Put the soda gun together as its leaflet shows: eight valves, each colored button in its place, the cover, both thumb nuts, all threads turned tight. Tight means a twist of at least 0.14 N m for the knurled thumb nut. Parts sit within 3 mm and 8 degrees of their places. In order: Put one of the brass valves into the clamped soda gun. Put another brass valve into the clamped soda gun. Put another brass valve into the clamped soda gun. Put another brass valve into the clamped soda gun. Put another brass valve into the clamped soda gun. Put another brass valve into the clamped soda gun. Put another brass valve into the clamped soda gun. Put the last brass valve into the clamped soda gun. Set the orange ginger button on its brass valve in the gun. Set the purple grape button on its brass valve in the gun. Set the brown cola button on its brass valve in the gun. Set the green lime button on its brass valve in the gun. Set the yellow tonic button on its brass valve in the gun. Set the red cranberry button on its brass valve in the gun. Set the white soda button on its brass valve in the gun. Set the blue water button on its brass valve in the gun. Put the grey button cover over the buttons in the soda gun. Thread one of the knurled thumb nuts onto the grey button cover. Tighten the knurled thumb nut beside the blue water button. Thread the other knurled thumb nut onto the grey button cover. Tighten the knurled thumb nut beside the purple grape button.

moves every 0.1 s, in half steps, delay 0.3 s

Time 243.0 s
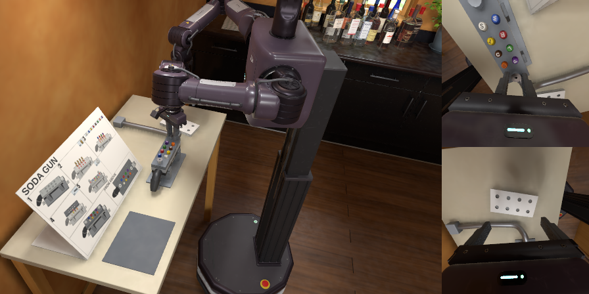C541 R474698555500600500597500477110e514604611 L470707504501600500420501561027e478609437

L504500498500392500500e498498504
L502498498500392500500e498502502
L502498498502392500500
L502498498500398500473
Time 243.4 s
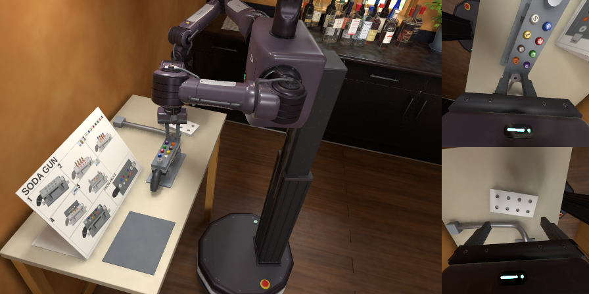C541 R474698555500600500597500477110e514604611 L470707504500600500402500481027e478609437

L502498498500438500500e500518500
L504500498500480500500
hold
L502498498
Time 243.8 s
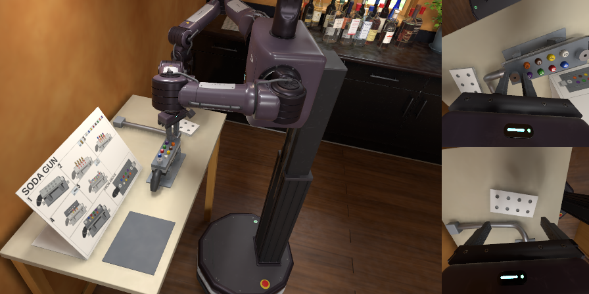C541 R474698555500600500597500477110e514604611 L470707504500600500451500413027e478613435

hold
hold
hold
hold
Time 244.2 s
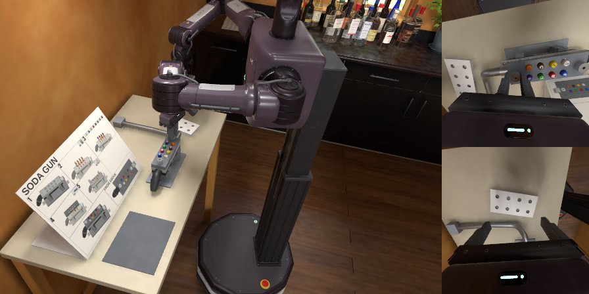C541 R474698555500600500597500477110e514604611 L470707505500600500454501411021e478613435

L502498498500546502500e499462514
L502498496500592502500
L502498496500608500500e504456522
L502498496498610500500e504470520
L502498498500610500500
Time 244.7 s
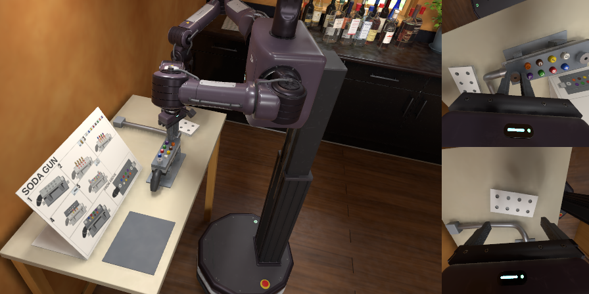C541 R474698555500600500597500477110e514604611 L470707505500600501434501425021e478610436

L502498498500608500500
L502498498500608502500
L504498498500610502500e508464521
L504498498500610500500
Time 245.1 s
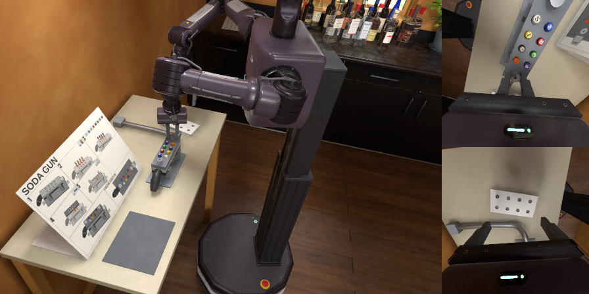C541 R474698555500600500597500477110e514604611 L470707504501600500400501499021e479602439

L504498498500608500500
L504498496500608500500e505488512
L504498496500608500500e500502504
L504498496500608500500e500502502
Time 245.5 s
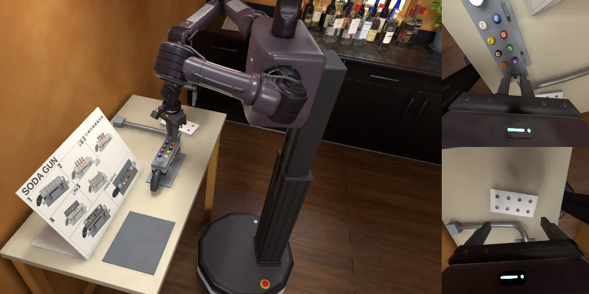C541 R474698555500600500597500477110e514604611 L470707505500600500440500580021e481593444

L504498496500608500500e500502504
L504498496500608500500e498508498
L504496496500608500500e498506498
L503496494500608500500e503494506
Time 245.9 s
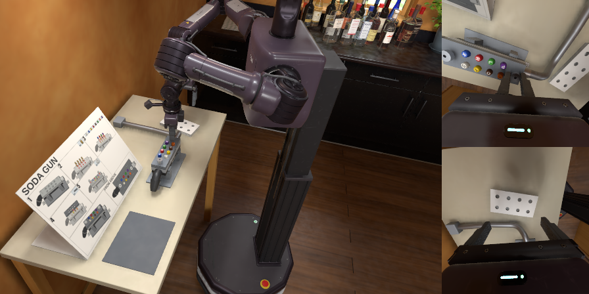C541 R474698555500600500597500477110e514604611 L470707505500600500519500598021e481593445

L503496494500610500500e503494506
L503496494500610500500e500502502
L503496494500608500500e500502502
L503496494500608500500e500502504
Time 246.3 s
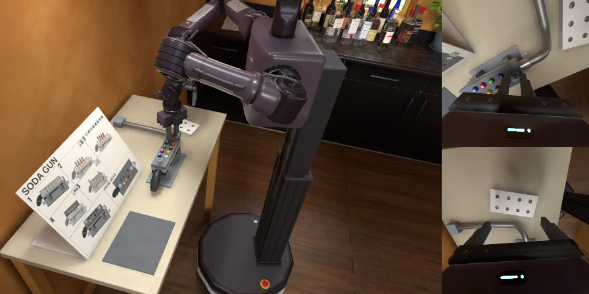C541 R474698555500600500597500477110e514604611 L470707505500600500586500551021e481592445

L503496494498608500500e498506500
L501496494498608502500e498508500
L501496494500608500500e500500502
L501496494500608500500e503496506
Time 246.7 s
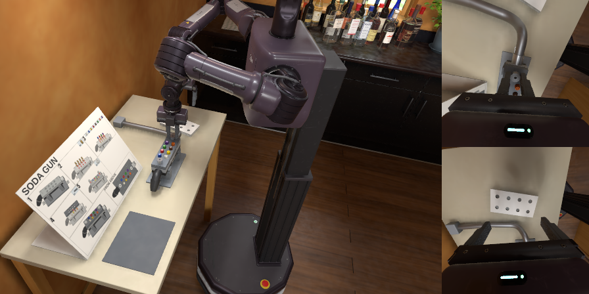C541 R474698555500600500597500477110e514604611 L470707505500600500595500470021e481593445

L501496494498600500510e503494510
L501496494498562502506
hold
L501496494500502500500
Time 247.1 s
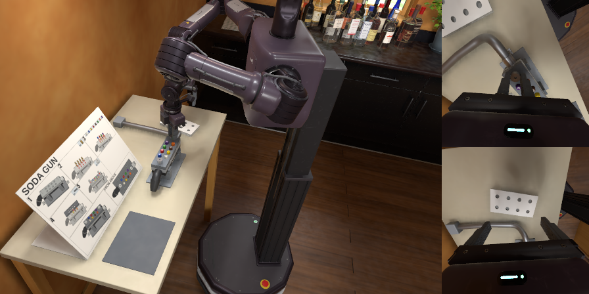C541 R474698555500600500597500477110e514604611 L470707505500600500544500410021e481592445

L502498498500492500500
L500500500500452500500
L500498500500412500500
L502498498500394500500
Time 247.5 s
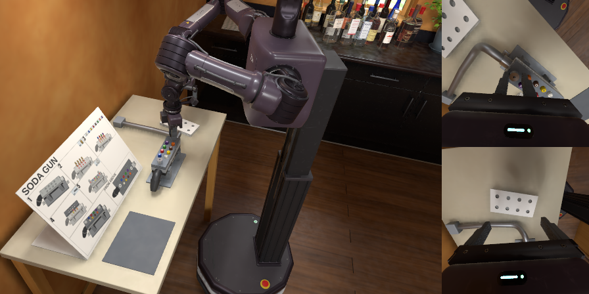C541 R474698555500600500597500477110e514604611 L470707504500600500537500407027e482591445

L504500498500392500500
L502500498500392500500
L502498498500392502500
L504498498500390502500
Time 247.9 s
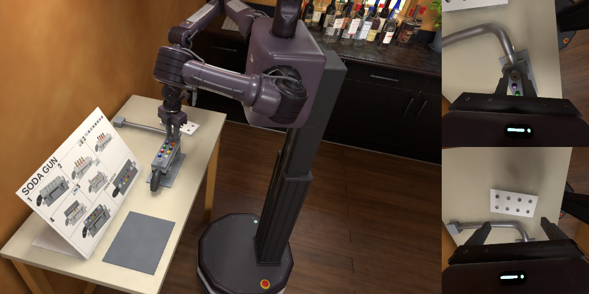C541 R474698555500600500597500477110e514604611 L470707504500600500586500448027e480597442

L504498498500392500500
L502500498500392500500
L502500498500392500500e500510500
L502498498500390500500e498498504
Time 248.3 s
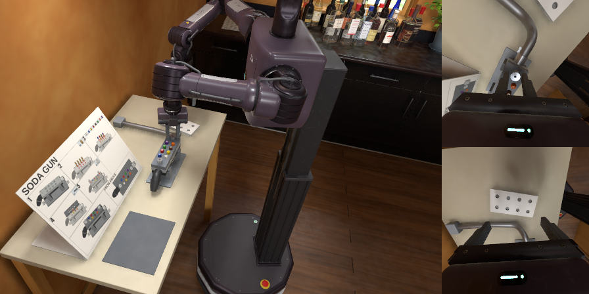C541 R474698555500600500597500477110e514604611 L470707504500600500592500539027e478607438

Re496498496 L502498498500390500500e500498504
L504500498500392500500e498504502
Re498504498 L504498498500392500500e500506504
Re498506498 L502498498500392500500e500500504
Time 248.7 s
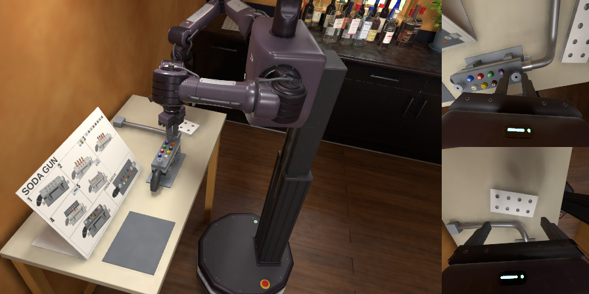C541 R474698555500600500597500477110e514603611 L470707504500600500532500595027e478608437

L502498498500392500500e498502502
Re496500498 L502498500500392502500e502498502
Re498506498 L504500498500390500500e500500504
L504498498500390500500e500500502
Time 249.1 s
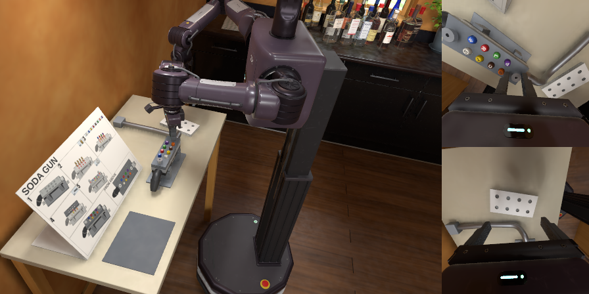C541 R474698555500600500597500477110e514603611 L470707504501600500452500588027e478609437

L502496498500392500500e500504500
L502498498500392500500e498504502
L502500498500390500500e498500504
L502500498500390500500e498504502
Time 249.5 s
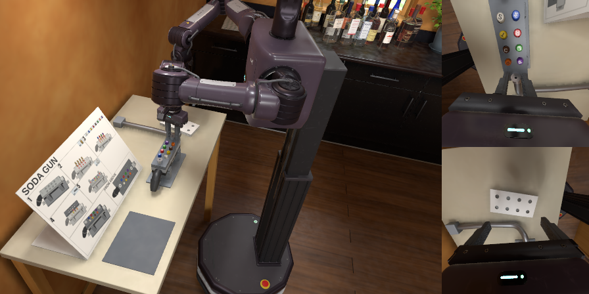C541 R474698555500600500597500477110e514604611 L470707504500600500406500533027e478609437

L502500498500392500500e498502502
L504498498500392500500e498504502
L504498498500400500473
L502500498500438500500
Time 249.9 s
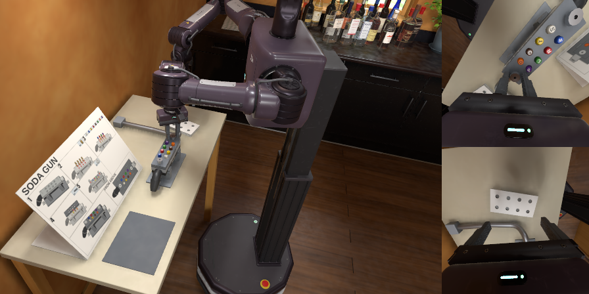C541 R474699555500600500597500477110e514604611 L470707504500600500413500451027e478609437

hold
hold
L504498498500500500500
hold
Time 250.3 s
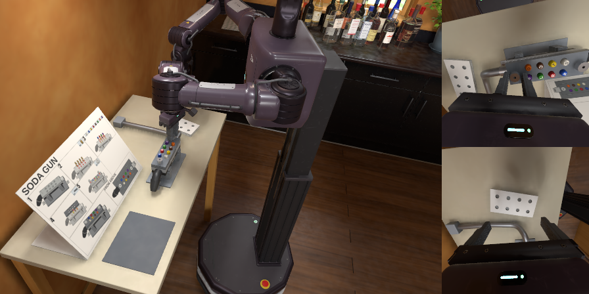C541 R474698555500600500597500477110e514604611 L470707504500600500454500411027e478612436

hold
hold
hold
hold
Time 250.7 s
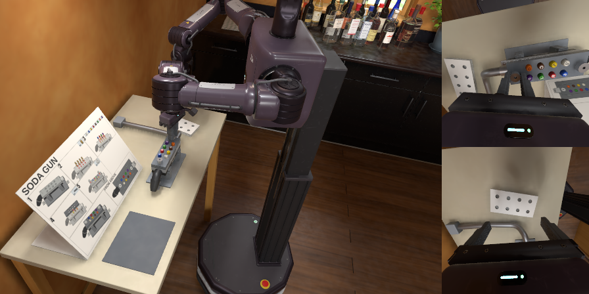C541 R474698555500600500597500477110e514604611 L470707505500600500454500411021e478612436

L502498496500546500500
L502498496500592500500e501470514
L502498496500608500500
L502498498500610500500
L502498498500610502500e503464516
L502498498500610502500
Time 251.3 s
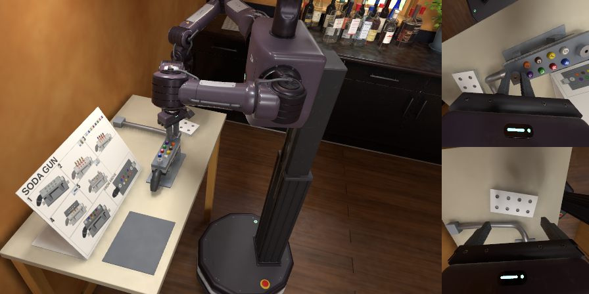C541 R474698555500600500597500477110e514604611 L470707505501600500420501439021e478607437

L502498498500610500500
L504498498500610500500e508464521
L504498498500608500500
L504498498500608500500
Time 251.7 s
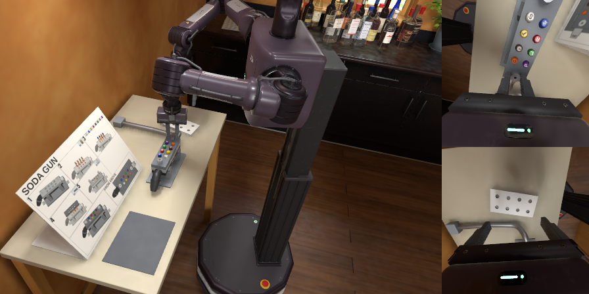C541 R474698555500600500597500477110e514604611 L470707504501600500402500519021e479600441

L504498496500608500500e508480517
L504498496500610502500e503494508
L504496496500610502500e498506498
L504496496500608500500e498508500
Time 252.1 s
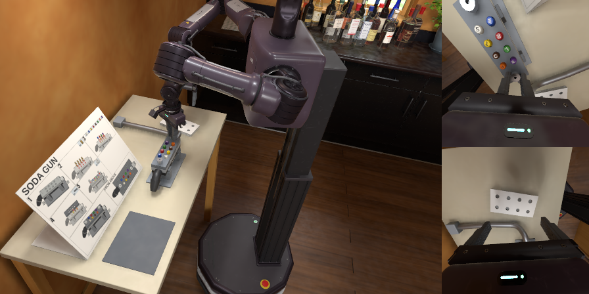C541 R474698555500600500597500477110e514604611 L470707505501600500449500586021e481593445

L504496496500608500500e500502504
L504496496500608500500e500502502
L503496494500608500500e503496506
L503496494498608500500e501500506
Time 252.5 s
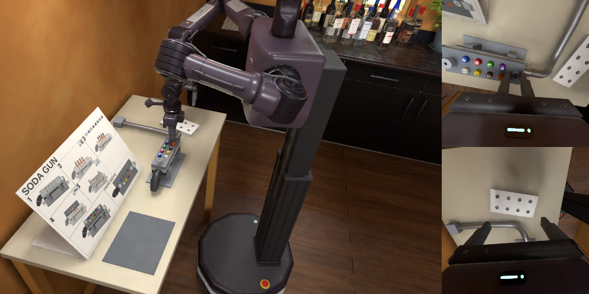C541 R473698555500600500597500477110e514604611 L470707505500600500520500598021e481593445

L503496494498608500500e498506500
L503496494500608500500e500502502
L503496494500608500500e500502500
L503496494498610500500e500502504
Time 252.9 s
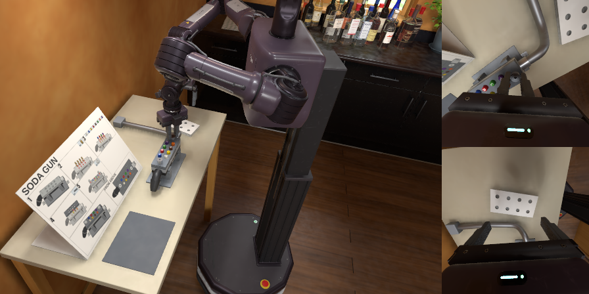C541 R474698555500600500597500477110e514604611 L470707505500600500586500551021e481593445

L501496494498608500500e500502504
L501496494498608500500e500500504
L501496494498608500500e503494508
L501496494500600500510
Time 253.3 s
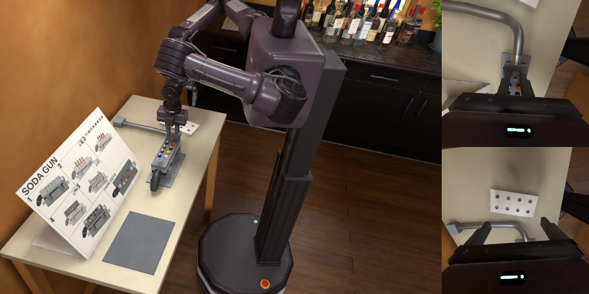C541 R474698555500600500597500477110e514604611 L470707505500600501595501470021e481593445

L501496494500562500506
L501496494498522500500
hold
hold
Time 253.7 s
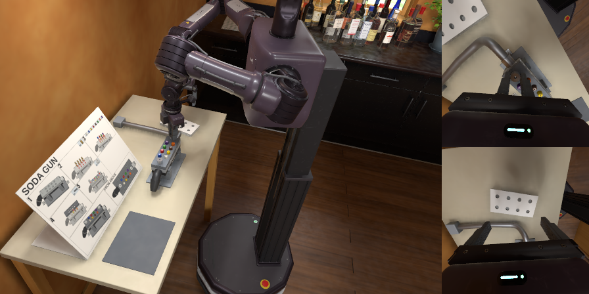C541 R474698555500600500597500477110e514604611 L470707505500600501544501410021e482591446

hold
L502500500500490502500
L502500500500452502500
L502498498500412500500
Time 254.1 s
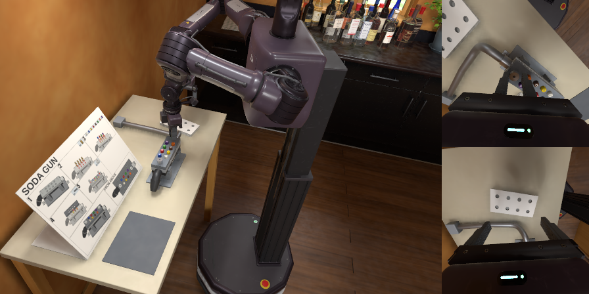C541 R474698555500600500597500477110e514604611 L470707504500600500535500406027e482590446

L502498498500394500500
L502500496500392500500
L502500498500392500500
L502498498500392500500
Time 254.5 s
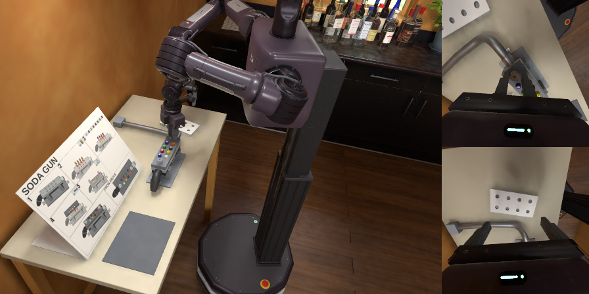C541 R474698555500600500597500477110e514604611 L470707504500600500565500424027e481593444

L502498498500392502500
L502500498500390502500
L504500498500392500500
L502498498500392500500e497524494
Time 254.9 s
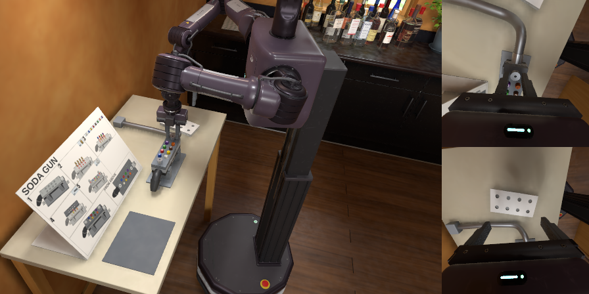C541 R474698555500600500597500477110e514604611 L470707504500600500600500498027e479601440

L502498498500392500500e500508500
L504500500500392500500e498498504
L504500500500392500500
Re496498496 L502498498500392502500e500504502
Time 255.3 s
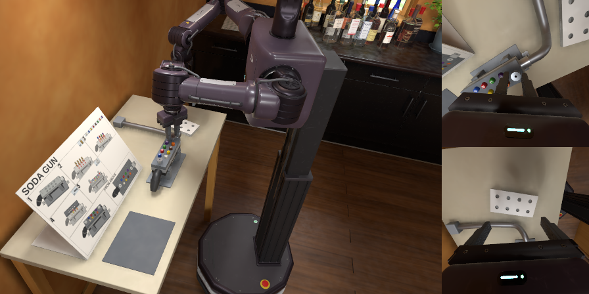C541 R474698555500600500597500477110e514604611 L470707504500600500560500580027e478609437

Re496500496 L502500496500392500500e500496504
L502498498500390500500e498498504
Re496494498 L502498498500390500500e500498504
Re498506498 L504500498500392500500e501504506
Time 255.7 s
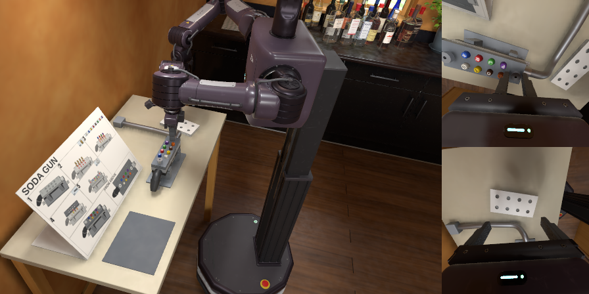C541 R474698555500600500597500477110e514603611 L470707504500600500492500600027e478609437

L504500498500392500500e500500502
L504498498500392500500e498506500
L502498498500392500500e498504500
L502500498500390500500e500504502
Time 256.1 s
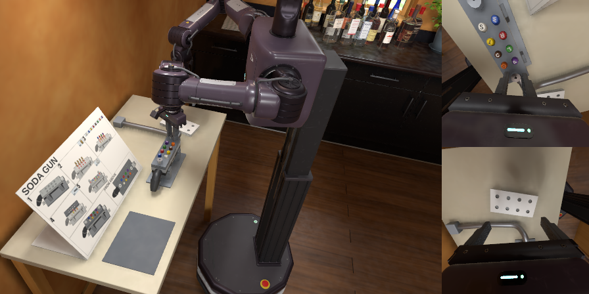C541 R474698555500600500597500477110e514603611 L470707504500600500420500561027e478609437

L502498498500390500500e500500502
L502498498500392500500e498496504
L502498498500392500500e498504502
L502498500500398500473
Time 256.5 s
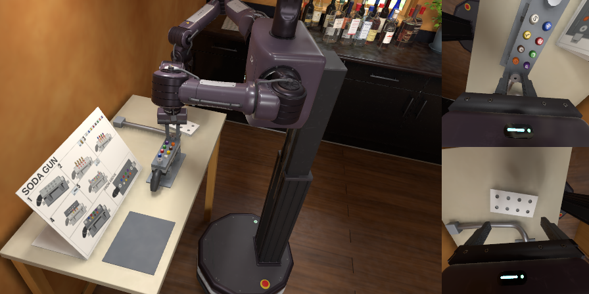C541 R474698555500600500597500477110e514604611 L470707504500600500404500471027e478609437

L502500498500438500500
L502500498500480500500
L504498498
hold
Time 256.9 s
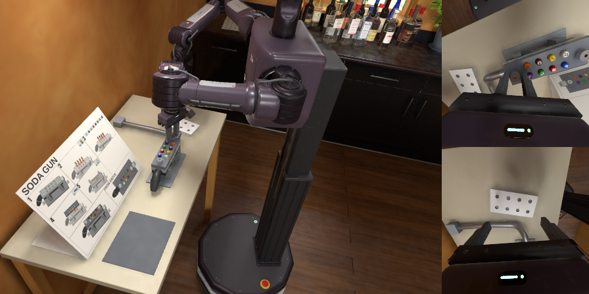C541 R474698555500600500597500477110e514604611 L470707505500600500446500416027e478611436

hold
hold
hold
L502498496500546500500e499482510
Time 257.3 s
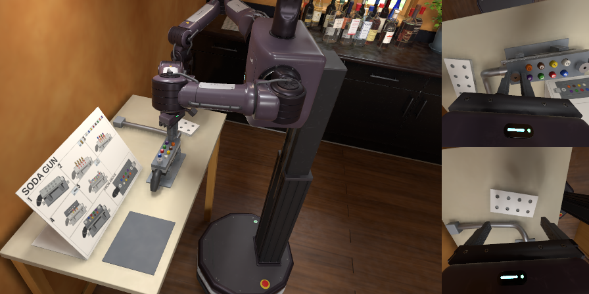C541 R474698555500600500597500477110e514604611 L470707505500600500454501411021e478612436

L502498496500592500500
L504498496500608502500e501462514
L504498496500610502500
L504498496498610500500
L504498496498612500500e506464524
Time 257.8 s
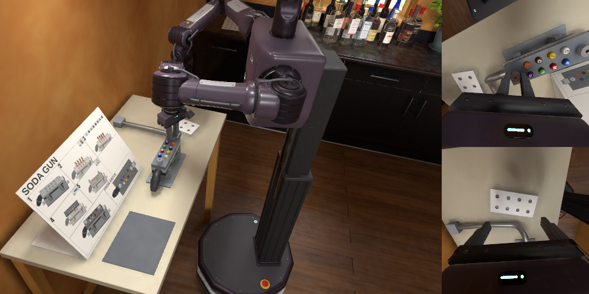C541 R474698555500600500597500477110e514604611 L470707505501600500427501431021e478609437

L504498496500610500500
L504498496500610500500
L504498496500610500500e510462527
L504498496500610502500e510468525
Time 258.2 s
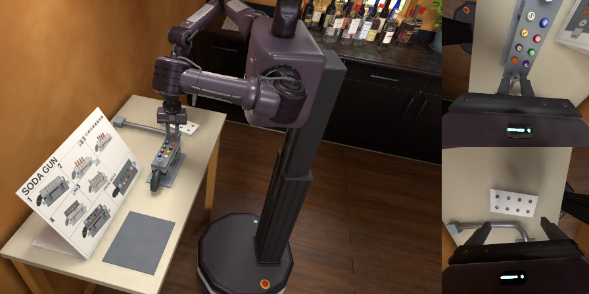C541 R474698555500600500597500477110e514604611 L470708505501600500400501509021e479601440

L504498496500610502500e505488514
L504496496498610500500e500502504
L504496496500610500500e498508500
L504496496500610500500e500500502
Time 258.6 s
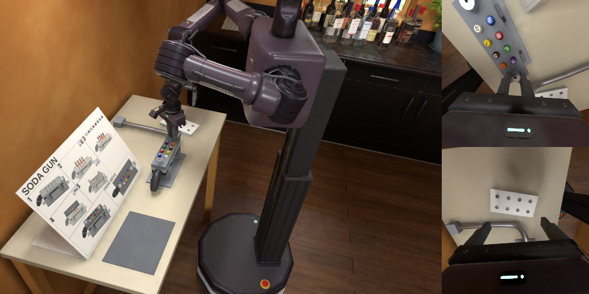C541 R474698555500600500597500477110e514604611 L470708505501600500440500580021e481593444

L504496496500610500500e500500504
L504496496500608500500e500502504
L504496496500610500500e500504504
L504496496500610500500e503496508
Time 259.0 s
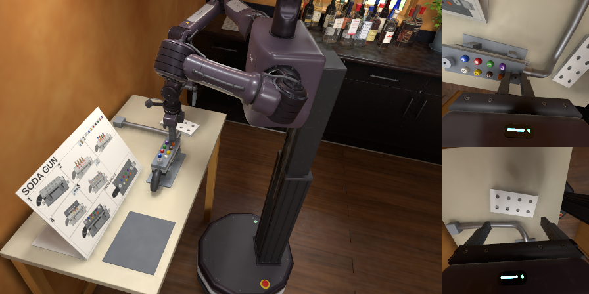C541 R473698555500600500597500477110e514604611 L470708505500600500520500598021e481593445

L504496496500610500500e503494508
L504496496500610500500e500500502
L502496496500610500500e498508498
L502496496500608500500e500502502
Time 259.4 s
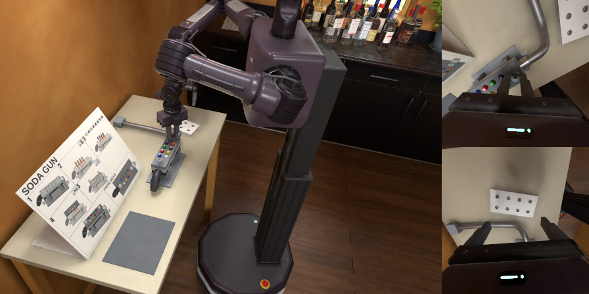C541 R474698555500600500597500477110e514604611 L470708505500600500586500551021e481593445

L502496496500608500500e500500502
L502496496500610500500e500502502
L502496496500610500500e503494508
L502496496500600502510
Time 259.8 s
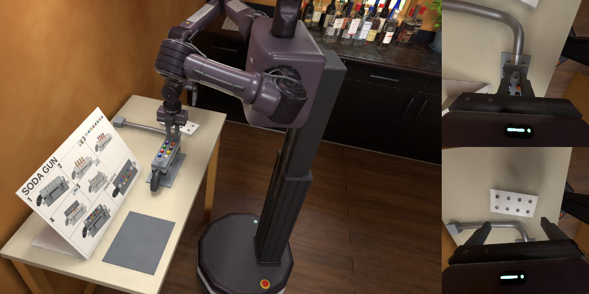C541 R474698555500600500597500477110e514604611 L470708505500600500592500461021e481593445

L502496496500562502506
hold
hold
hold
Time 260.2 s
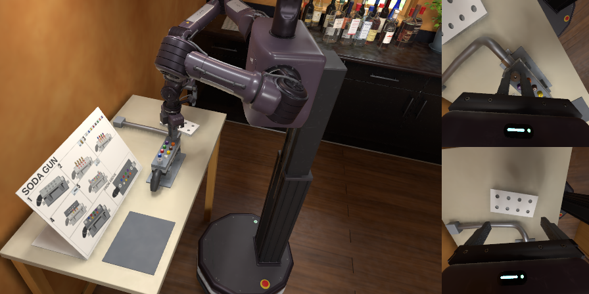C541 R474698555500600500597500477110e514604611 L470708505500600501539501408021e482590446

hold
L504498500500492500500
L504500500500454500500
L502500498500412500500
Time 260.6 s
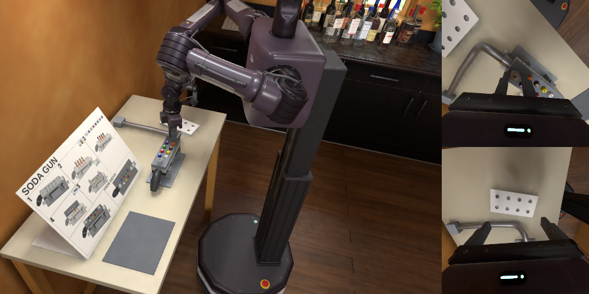C541 R474698555500600500597500477110e514604611 L470707504500600500535501407027e482590446

L502500498500394500500
L502498496500392500500
L502498496500392500500
L502498498500392500500
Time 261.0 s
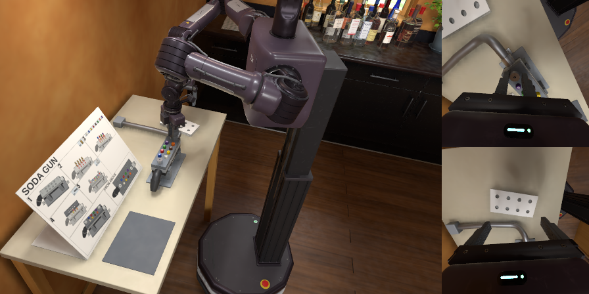C541 R474698555500600500597500477110e514604611 L470707505500600500565500424027e481593444

L504500500500392500500
L504500498500392500500
L502498498500392502500
Re496500496 L500498498500392502500e500524496
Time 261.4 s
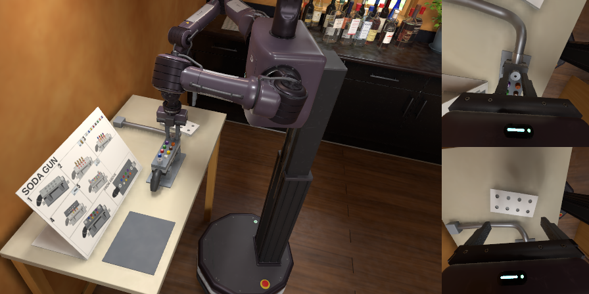C541 R474698555500600500597500477110e514604611 L470707504500600500600500498027e479602440

L502500498500392500500e500508502
L504500498500392500500e500500504
Re496498496 L504498498500392500500e500502504
L504498498500392500500e498504502
